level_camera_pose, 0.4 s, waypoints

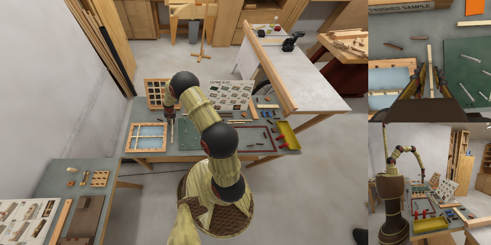R -108 954 544, 0 100 0, 100 0 0, 21. Base. Camera 1884, 0 87 50, 100 0 0
R473738386500600500600500500021 B500500500

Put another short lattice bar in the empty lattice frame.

R474746382500600500600500502021
